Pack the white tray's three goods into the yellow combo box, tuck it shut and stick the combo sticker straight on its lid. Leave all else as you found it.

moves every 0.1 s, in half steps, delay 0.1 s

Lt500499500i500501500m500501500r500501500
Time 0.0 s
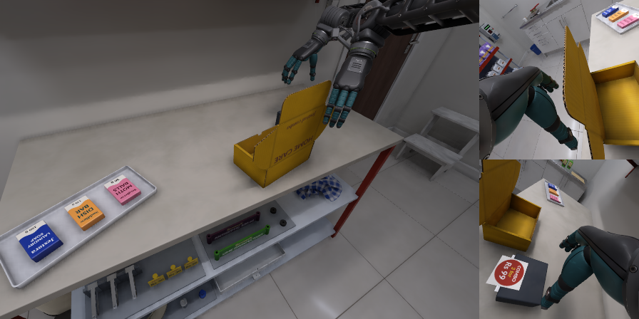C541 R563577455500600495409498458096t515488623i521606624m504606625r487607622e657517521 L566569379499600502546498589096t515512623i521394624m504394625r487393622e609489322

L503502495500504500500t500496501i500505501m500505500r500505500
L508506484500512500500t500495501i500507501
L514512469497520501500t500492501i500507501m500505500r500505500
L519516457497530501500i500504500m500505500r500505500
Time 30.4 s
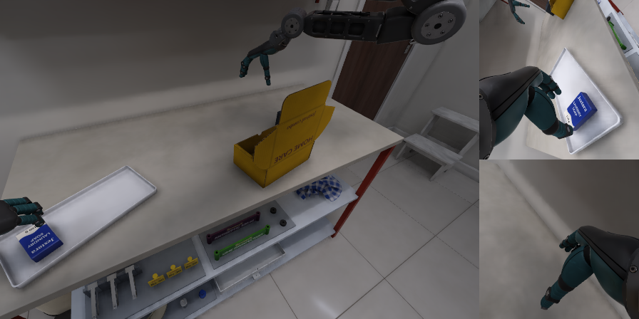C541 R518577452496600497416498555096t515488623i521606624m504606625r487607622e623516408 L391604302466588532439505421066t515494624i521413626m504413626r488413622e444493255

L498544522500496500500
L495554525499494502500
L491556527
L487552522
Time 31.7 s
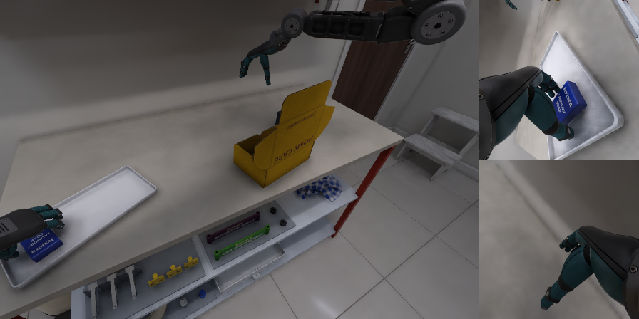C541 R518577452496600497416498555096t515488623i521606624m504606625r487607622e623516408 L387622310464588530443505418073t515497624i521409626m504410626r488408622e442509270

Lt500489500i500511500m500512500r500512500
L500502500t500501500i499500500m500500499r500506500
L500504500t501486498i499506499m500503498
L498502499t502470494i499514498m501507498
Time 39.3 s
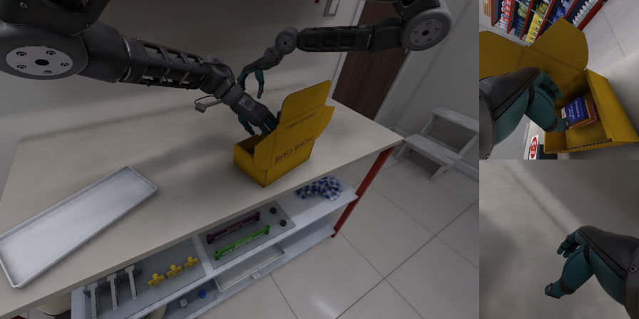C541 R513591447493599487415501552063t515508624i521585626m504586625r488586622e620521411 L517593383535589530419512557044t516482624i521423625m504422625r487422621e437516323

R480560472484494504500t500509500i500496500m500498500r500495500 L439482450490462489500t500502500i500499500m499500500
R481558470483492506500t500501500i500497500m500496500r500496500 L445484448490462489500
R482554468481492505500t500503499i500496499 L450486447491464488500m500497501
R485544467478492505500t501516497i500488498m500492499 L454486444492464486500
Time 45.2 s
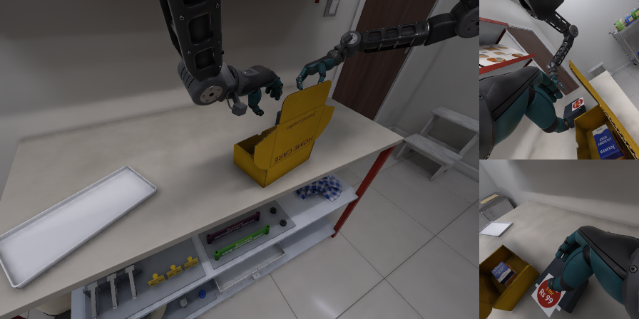C541 R571583451475566430412515546044t515518624i521576625m504577625r488577622e688519453 L520564377534583543435554447044t515482624i521424625m504424625r487423621e492461302

hold
hold
hold
R505498484499500502500 L499496495497494498500
R511498469497500505500 L496490488492488498500
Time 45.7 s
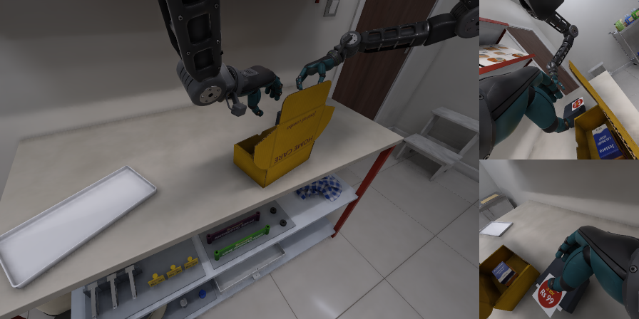C541 R571583451475566430412515546044t515518624i521576625m504577625r488577622e687519453 L520564377534583543435554447044t515482624i521424625m504424625r487423621e492461302

R515498455496500507500 L492484479485480493500
R515496455498498508500 L487480476482474491500
R514496453499498506500 L485482475480472490500
R517496452499500506500 L482484475478470489500
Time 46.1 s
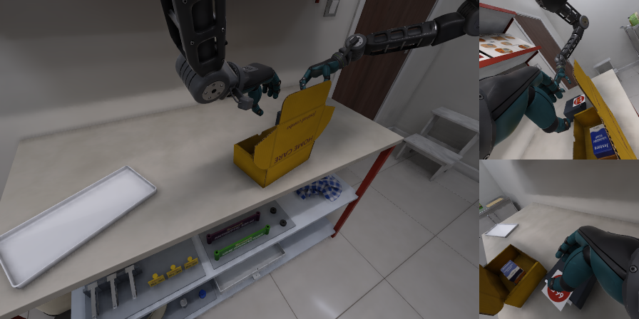C541 R574582444473564428412513545044t515518624i521576625m504577625r488577622e691517450 L519562373533586540445551434044t515482624i521424625m504424625r487423621e495455299

R514496453496500507500 L481486477477470488500
R516496454496498507500 L478488478476470490500
R515496455498498508500 L477490479476472490500
R516496454498500508500 L477494479477472488500
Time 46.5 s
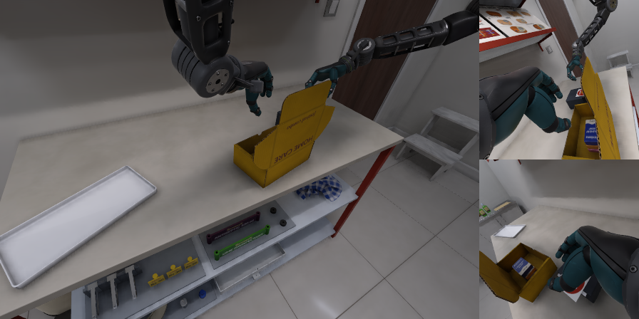C541 R577581434470561427411509544044t515518624i521576625m504577625r488577622e694514447 L515559368532589532465543417044t515482624i521424625m504424625r487423621e498448296

R514496453496500507500 L477498479477470488500
R514496453496498507500 L478504478477470488500
R516496454498498508500 L482508475477472488500
R516496454498500508500 L485512475477472488500
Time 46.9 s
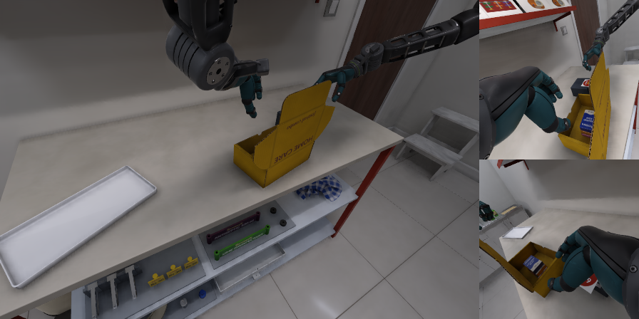C541 R580580424467558425410506544044t515518624i521576625m504577625r488577622e697511445 L510558363533591524487529405044t515482624i521424625m504424625r487423621e501442294

R516496454496500507500 L490518471477472488500
R513496454496498507500 L495524466477472488500
R513498459497498505500 L504530463477472488500
R513498463499500506500 L510534460478474489500
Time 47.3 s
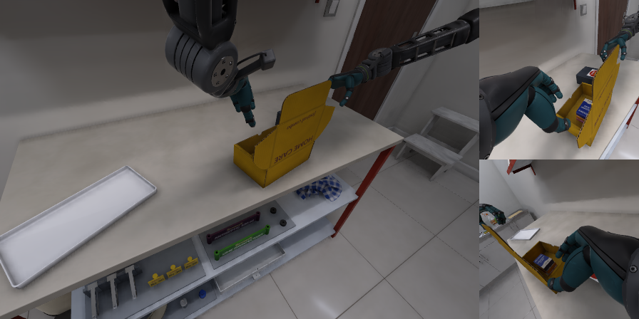C541 R583579416465555424410502543044t515518624i521576625m504577625r488577622e700509443 L508561358537591517506516401044t515482624i521424625m504424625r487423621e501440294

R509498477 L513532463484480492500
L512526472489486496500
L507514485494492499500
hold
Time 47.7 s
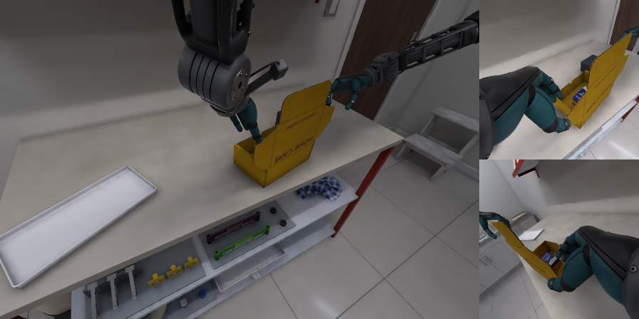C541 R585579410463553424410500543044t515518624i521576625m504577625r488577622e701507439 L511568349541591511524501403044t515482624i521424625m504424625r487423621e501442294

hold
hold
hold
hold
R489512487t500506500i500495500m500495500r500495500 L510520506t500495500i500505500m500505500r500505500
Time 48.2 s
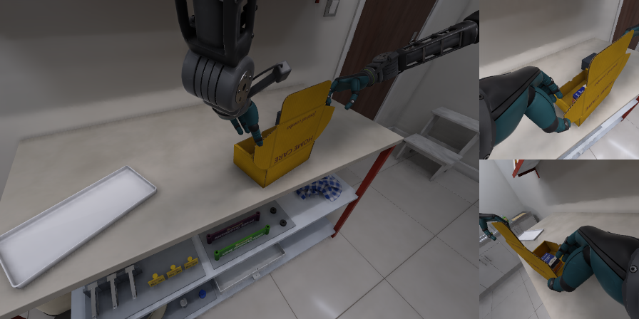C541 R585579410463553424410500543044t515518624i521576625m504577625r488577622e701507440 L511569349541591510525500403044t515482624i521424625m504424625r487423621e501442294

R479526473 L521538512
R473534467i500495500m500495500r500495500 L525546517i500505500m500505500r500505500
R470532473t500505500i500495500m500495500r500495500 L523542516t500496500i500505500m500505500r500505500
R475526480i500495500m500495500r500495500 L520534514i500505500m500505500r500505500
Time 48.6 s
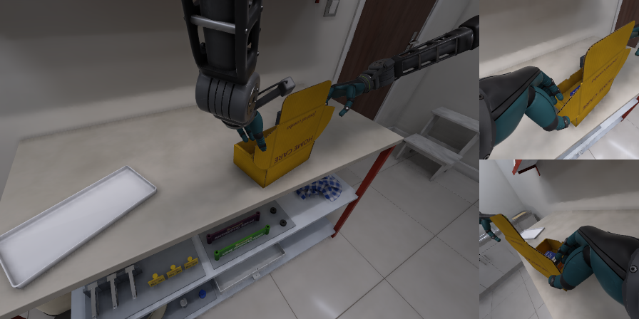C541 R581584405463553424410500543033t515523625i521571625m504571625r488571622e697511436 L515576351541591510525500403033t516478624i521429625m504429626r487429621e499448295

R480520486t500504500i500495500m500495500r500495500 L514524511t499497500i500505500m500505500r500505500
R491512492t500505500i500495500m500495500r500495500 L508514507t499497500i500505500m500505500r500505500
R496506495t500505500i500495500m500495500r500495500 L505508503t500496500i500505500m500505500r500505500
R498502499t500505500i500495500m500495500r500495500 Lt500496500i500505500m500506500r500505500
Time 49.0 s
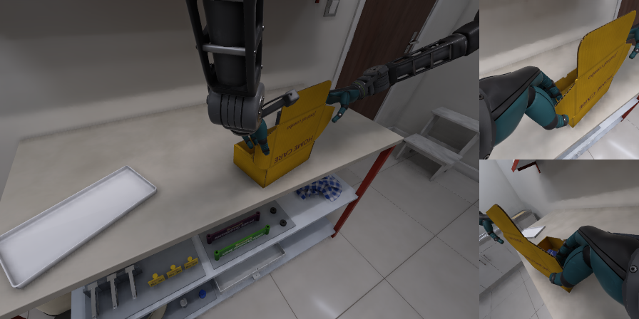C541 R577587402463553424410500543020t515529625i521564625m504564625r488565622e692515433 L517581353541591510525500403023t515474624i521436625m504436626r487435621e497454297

Rt499505500i500495500m500495500r500495500 L500502500t500496500i500505500m500506500r500505500
Rt499505500i500495500m500495500r500495500 Lt500496500i500505500m500506500r500505500
Rt500505500i500495500m500495500r500494500 Lt500496500i500506500m500506500r500505500
Rt500505500i500495500m500495500r500494500 Lt500496500i500501500m500506500r500505500
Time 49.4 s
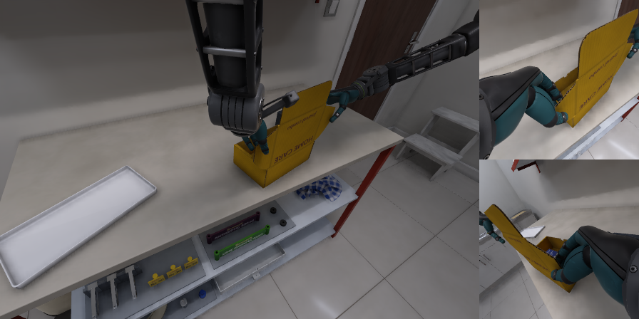C541 R577588402463553424410500543008t515535625i521558626m504558625r488558622e692515433 L517581353541591510525500403012t515469624i521441626m504443626r487442622e497454297

Rt500505500i500494500m500495500r500494500 Lt500496500m500505499r500505500
Rt500500499i500499500m500495500 Lt500495500r500505500
R501500498498500499500t501507497i500495498m500499499r500496500 Lt500495500m500502500
Rt501514495i499492496m500499498 L500498500502502501500t500495500
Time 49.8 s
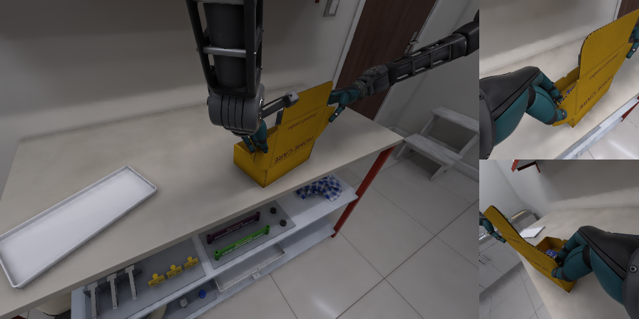C541 R577588402463553424410500543003t515536625i521556626m504552626r488552622e692515433 L517581353541591510525500403004t515464624i521442626m504449625r487448622e497454297

R497500501500494500500t502519493i499489495m500498497 L500498504502506501500t500499500i500502500m499500500r500503500
R490498505502488501500t502516494 L498496511502512501500t500494498i500505499m500502499
R481496512501480503500 L493496519504520500500t501487495i499508497m500504498
R475496515499472502500 L491498523507526500500t502483493i499509496m501504497
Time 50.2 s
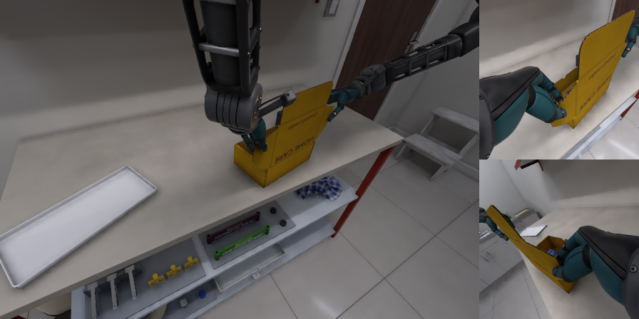C541 R576588403467553422408499538000t515540624i521555625m504553624r487550622e691516435 L517580355541591509519501402001t515462624i521444626m504450625r487451622e497454297

R466498517501468503500i499489496 L492500528507532500500
R460498516501466503500 L495500532508536498500t502483494i500509497m500504498r500501500
R463498508499468502500 L500500531508532498500m500504499
R467498504499474502500m500498500r500498499 L504500528507526497500
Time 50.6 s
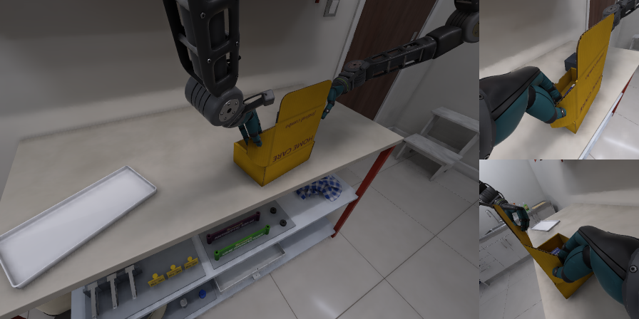C541 R571588406485553417401498517000t514539624i520553625m504552624r487550622e683523446 L515581359542591504497506400000t515461624i521445625m504451624r487452622e495457299

R472498500499478502500i500492497r501496498 L506498525504524498500i500507497
R472498500499480502500 L506500525504524498500
R463500496497474501500i500494498r501493497 L509500528507528497500
R456500492496466502500 L513500533508534495500
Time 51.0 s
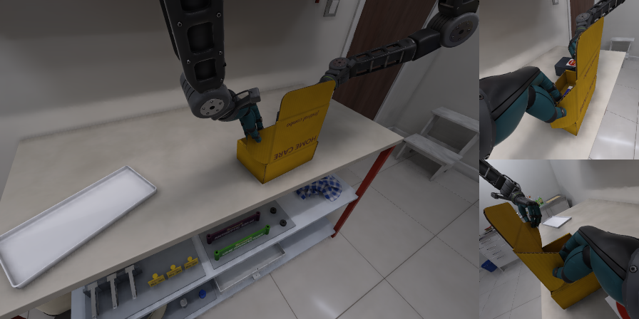C541 R566588406498553415400497500000t514539624i521551625m504554625r487553623e674527452 L515581364543590500480509402000t515461624i521445625m504451625r487452622e493461301

R453500488496464502500 L517500534506536494500
R459500487496468502500i500495498m501494497r502495498 L518502532506534494500
R465502484497480501500 L520502526502524492500
R469502486497494501500t504518494r501497498 L517504522i499506498m501505497r501503499
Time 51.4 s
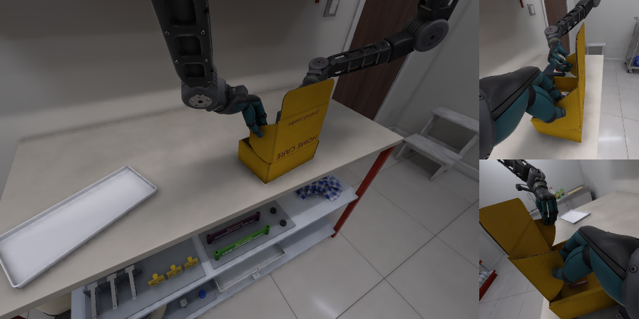C541 R559588404518551416403496476002t514537624i521552625m504555626r487550622e657532457 L517581370545589493458514410000t514461624i521447624m504450625r487451622e490467306

R474504489495502497500 L512508519496502495500t504483493i499503499r502505497
R478510498493504496500 L505512522492500493500
R478516505491504495500 L498516522491498492500t505481493i501500500m500506497r502508496e485522528
R480520509490504494500t506520493 L493520524490498489500e485526533
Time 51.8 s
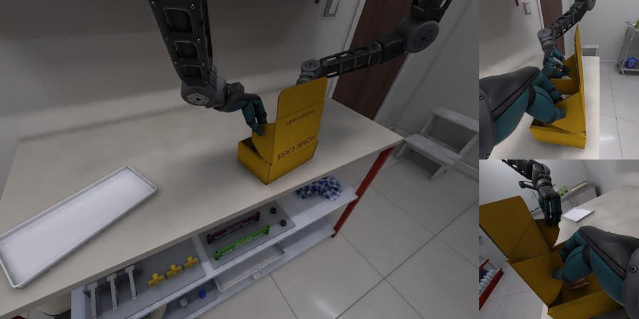C541 R556590404522547415403498474005t513535625i522554625m504556627r488547620e650533457 L518582374548587489456512411000t513463624i520449623m505449625r487447623e488471309

R480522509488504493500 L489522522490498489500i500499501
R484524511490504494500 L489526519489500491500r501510495
R488524512490504494500 L488528516491500492500t505482494i499505498m500506497r501509495
R493524512491504495500 L486528512491498492500
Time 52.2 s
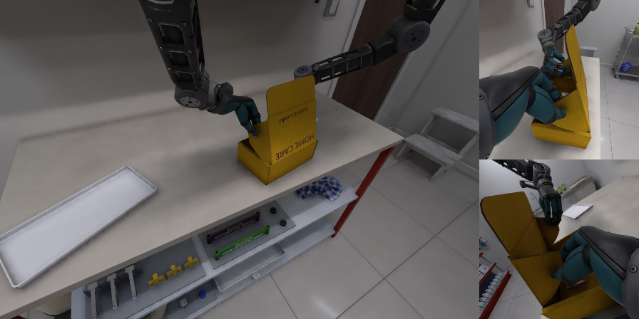C541 R553594407525539411403502474006t515534625i522554625m504557627r488547620e643534456 L515586378554583482457509410000t514462624i521448624m504449626r487447624e486476316

R497520512495504497500 L485524510493498496500
R501518510497504498500t500522493i499495498m500492495 L488520504497498498500t499481493
R501508505 L492512502t495482493m501507496r500501499
L493508503499498502500t494483494m501508496r500498501
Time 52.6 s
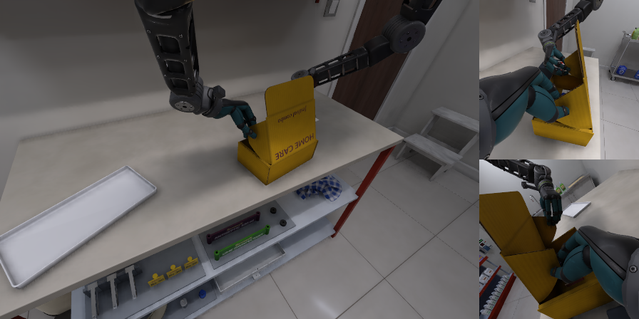C541 R554597409525534410403504474000t517539624i522554625m504554625r488547620e640534457 L513589378557579479457507410000t521462624i521448624m503447626r488455619e484481320

Rt500515494i498491496 Lm501509495
L496506502
L500506500t495487495i500505498m501508496
R498500499 L505500499t498495499i500502500m500503499
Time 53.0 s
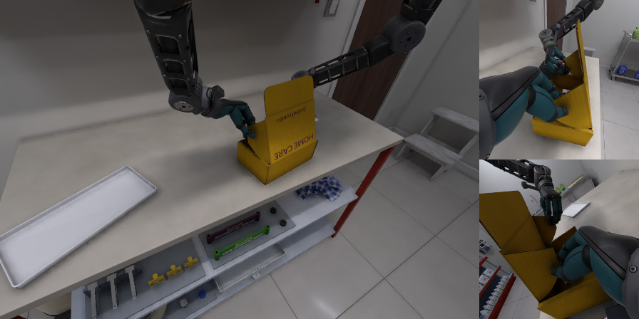C541 R554597409525534410403504475000t517539624i521554625m504553624r488547620e640534456 L512589379557579479457506410000t520461624i521448624m504447626r488453620e484481321

R498500499502502501500 L510492499502498501500t501501500i500499500m500499500r500499500
R499498497 L508492502502498501500t501503500i500497500m500497500r500497500
R499498497503502502500 L502494508502500501500t501504500i500495500m500495500r500495500
R499498497 L498498515503500502500t499506499i500492500m500489499r499488501
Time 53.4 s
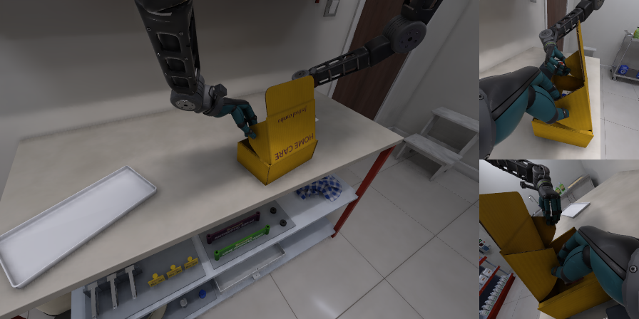C541 R554597409525535410403504475000t517539624i520554625m504553624r488547620e640534456 L513588379556580480458507410006t519466625i521446624m504445626r488451620e485480319

R500496496t499515495m500496498 L499500518t497505499i500493501m500492499r500490500
L508502521t496503499i500495501r500490501
L516502524t496500499i500497501
L522502522t497498499
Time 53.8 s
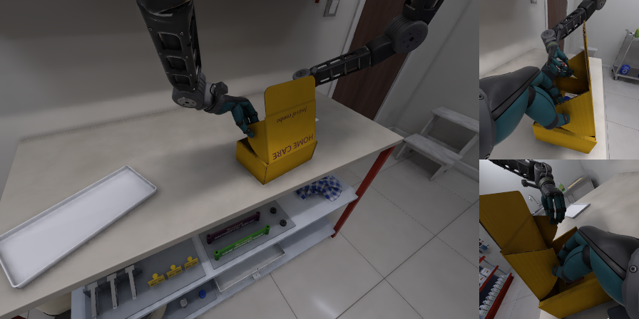C541 R554596408524537410403503475000t516540624i520554625m504554624r488547620e642534456 L514588383556581481458507410023t516475625i521438625m504436625r488438621e484481321

R498502499 L519502519t498496499
L514502511t498495499
Lt499494499
Lt500494499
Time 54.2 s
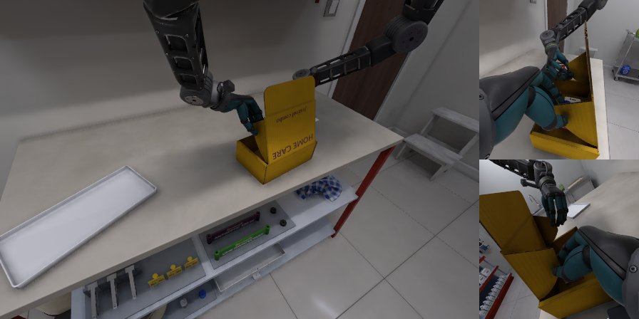C541 R554596408524536410403503475000t515540624i520554625m503554624r488547620e642534456 L517588386556581481458507410023t513475624i521437625m504436625r488437621e484482322

Lt501494499
Lt502494500
hold
Lt502495500
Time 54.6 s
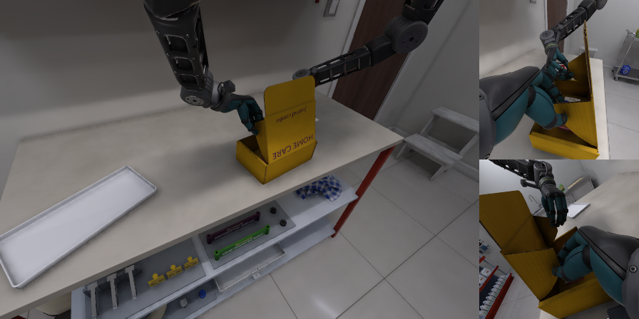C541 R554596408524536410403503475000t515540624i520554625m503554624r488547620e642534456 L517589386556581481458507410020t513471624i521437625m504436625r488437621e484482322

Lt502496499
Rt499514495
Rt499515494i500490496m501495498 Lt502497499
R499504502t500523490i500485494m501493497r500499500 L498502503498500499500t502498500
R500508504t501524489 L496506507497500498500t502498500
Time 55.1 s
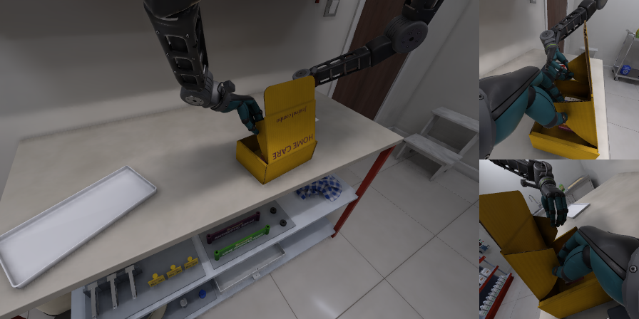C541 R554596408524536410403503475000t515540624i520554625m503554624r488547620e642534456 L517589386556581481458507410018t514470624i521437625m504436625r488437621e484482322

R498512508498502499500i498485493m501493497 L495512509495500497500
R497514510497502498500i496484493r501499500 L492516509493500496500
R498516511497500498500t503521490i496483492 L490518508493500496500t501498500
R500516512 L487518506493500496500t501499500
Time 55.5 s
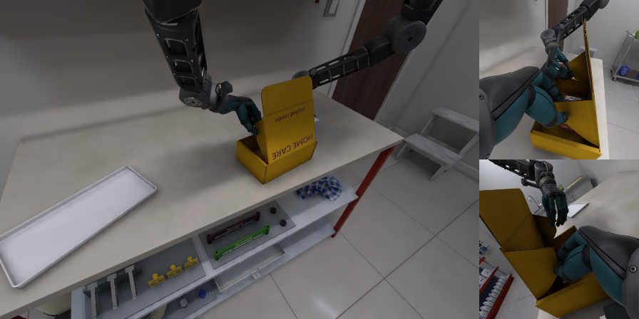C541 R554598410524535409403504476000t514543623i521554625m504551624r488546620e640534456 L516591387557579478458505409018t516470624i521437625m504436625r488437621e483484325

R499514509498500499500 L485516502493500496500
R499512506 L484512500495500497500
R498508503498502499500 L489508498t500500499
hold
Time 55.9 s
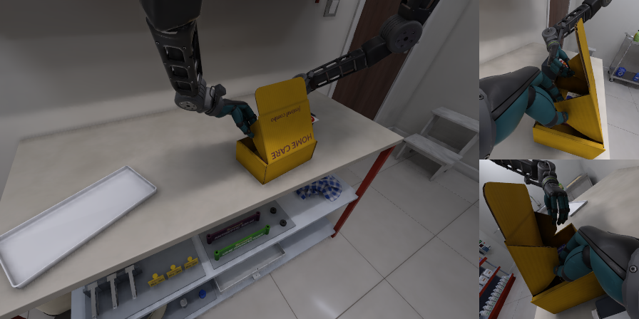C541 R554601411525534409403504475000t514543623i517554625m505551624r489546620e637534456 L513594388560576474458503409018t516469624i521437625m504436625r488437621e483487329

Lt500501500
Ri502481492
Lt500505500i500495500m500496500r500495500
L498498499t500519500i500483500m500484500r500485500
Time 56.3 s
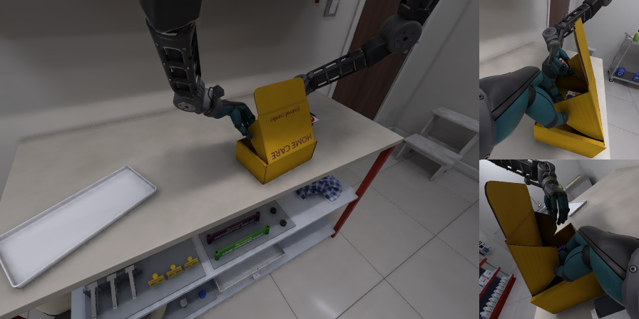C541 R554601411524533409403505476000t514543623i519554625m505551624r489546620e637534456 L513594387560576474458502409019t515471624i521437625m504436625r488437621e483488329

R499500502 L497496501t500531498i500475500m500477500r500479501
L490486505t501530497
L479472511t500512499m500489500r500488500
L470452519503504499500t500497501
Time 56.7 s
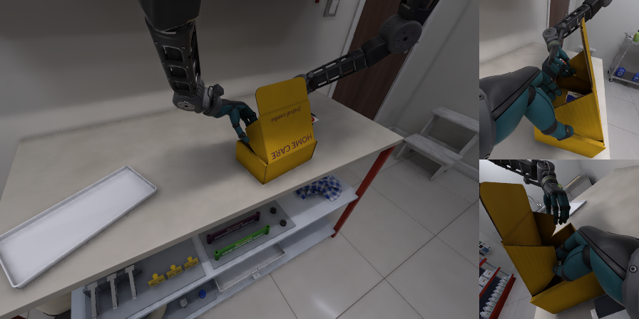C541 R554601411524533409403505476000t516543623i525553626m505549623r489546620e637534456 L512593387560576474458502409063t515495624i521417626m504417626r488419622e483487329

L466436529507510497500t499492502
L476434537512520496500
L488444535516528496500
L502452536521534496500t500499500
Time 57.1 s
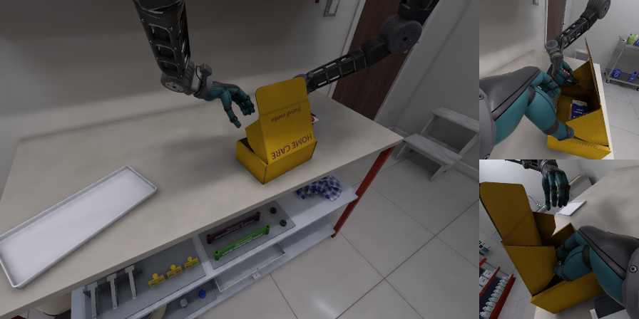C541 R554601412524533409403505476000t516543623i525553626m505549623r489546620e637534456 L506581393559576474452507413071t515497624i521411625m504410626r488411622e481482329

L504454535521534496500
L508458533519534495500
L510464529519534495500
L516472528519534495500
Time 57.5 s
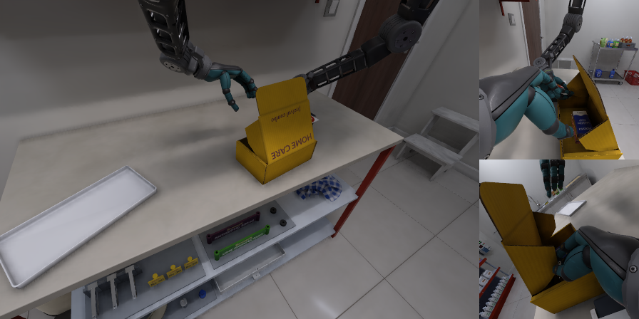C541 R554601412524533409403505476000t516543623i525553626m505549623r489546620e637534456 L507572400554579471433520429070t515496624i521411625m504410626r488411622e479482335

Rt502521491i495481491 L520478526521534496500
L523482523521534496500e492506540
L526482523519534495500
L526480523519534495500
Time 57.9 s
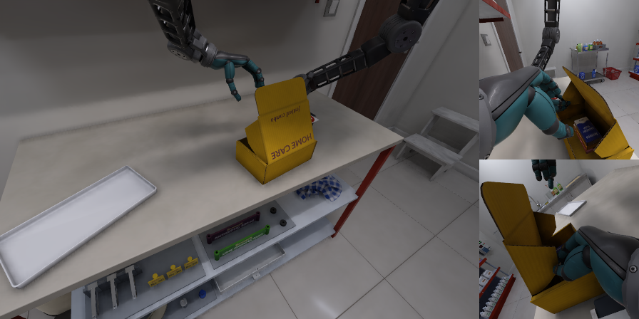C541 R554601412524533409403505476000t515543623i520554626m505549623r489546620e637534456 L510567405549582470419531451070t515496624i521411625m504410626r488411622e478483341

L524480522519532495500
L523478523521532496500
L524476522521534496500
L527476521519534495500
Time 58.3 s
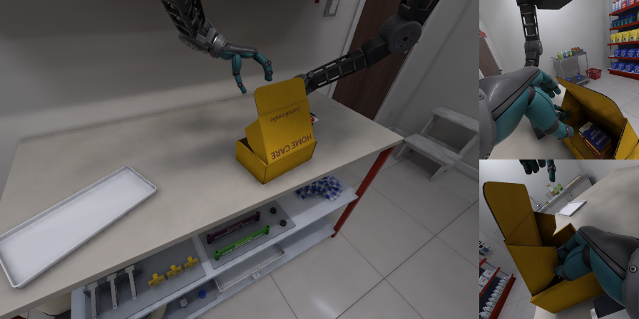C541 R554601412524533409403505476000t514543623i520554626m505549623r489546620e637534457 L515563410544585471411538476070t515496624i521411625m504410626r488411622e477484348

L525476520519534495500
L527478516519534495500
L529482510519534495500
L531488502519532495500
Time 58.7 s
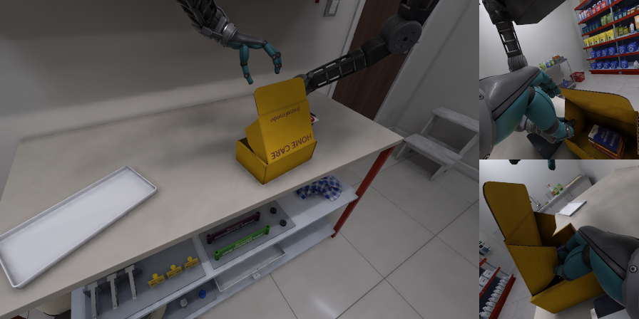C541 R554601412524533409403505476000t514543623i520554626m505549623r489546620e637534456 L521558414540588473410543505070t515496624i521411625m504410626r488411622e477485355

Ri500479490r500499499 L534490497521532496500
L535494493521532496500
L533496492518532497500
L527498493514526497500
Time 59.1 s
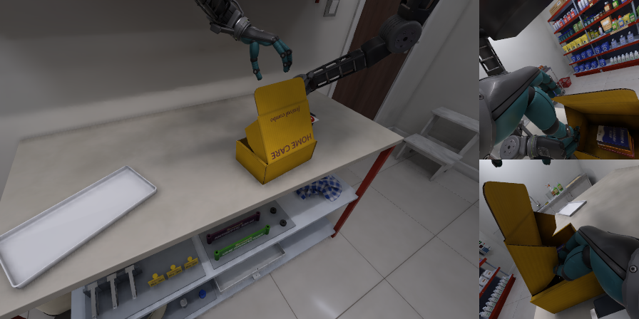C541 R554601412524533409403505476000t515543623i520554626m505549623r489545620e637534457 L527556414536590477415542531070t515496624i521411625m504410626r488411622e477485358

L519498495509518496500
L509512496505508499500
L503530499
L496538507502500504500
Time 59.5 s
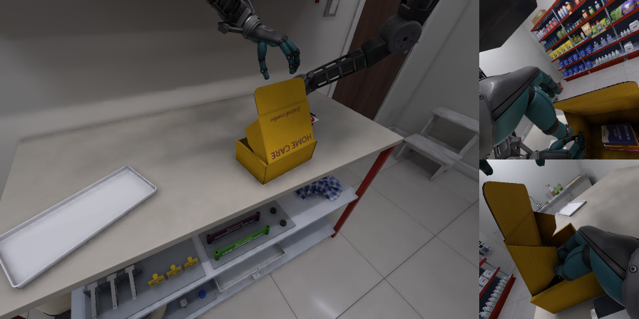C541 R554601412524533409403505476000t515543623i520554626m505549623r489545620e637534456 L532557413535591479421541546070t515496624i521411625m504410626r488411622e477486361

L490532517505500510500
L484534523512500519500
L482542526515500525500m501502500
Rt504520491 L486546520515500525500
